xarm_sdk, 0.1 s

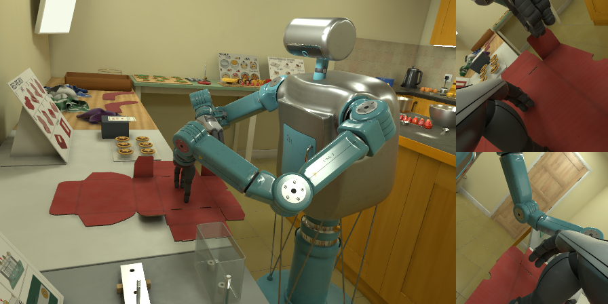R 426 -49 98, 2 35 -94, 5 94 35, 66, tips 15 6 125, 21 87 125, 4 87 125. L 541 21 17, 1 0 -100, 5 100 0, 79, tips 15 -2 125, 21 -94 125, 4 -96 125. Base. Camera 784 923 458, -36 -88 -31, -93 35 10
right.set_servo_cartesian([426.4, -49.5, 97.5, 159.6, 0.1, 177.2])
right.set_gripper_position(584)
right.move_thumb(15.1, 6.0, 124.6)
right.move_index(20.8, 87.1, 125.2)
right.move_middle(4.2, 87.0, 125.1)
left.set_servo_cartesian([540.6, 20.7, 16.8, -180.0, 0.5, 177.0])
left.set_gripper_position(696)
left.move_thumb(15.2, -1.8, 124.9)
left.move_index(20.7, -94.4, 125.4)
left.move_middle(4.0, -96.3, 124.7)
base.move(0.0, 0.0, 0.0)

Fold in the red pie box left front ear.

right.set_servo_cartesian([427.5, -49.4, 96.8, 159.6, 0.0, 177.2])
right.move_thumb(15.4, 6.1, 123.9)
right.move_index(20.8, 87.0, 125.6)
right.move_middle(4.2, 87.2, 125.1)
left.set_servo_cartesian([540.8, 23.9, 6.7, -180.2, 0.0, 177.1])
left.set_gripper_position(721)
left.move_thumb(15.1, -0.2, 124.5)
left.move_index(20.6, -94.1, 125.3)
left.move_middle(3.9, -97.7, 125.2)
base.move(0.0, -0.1, 0.0)
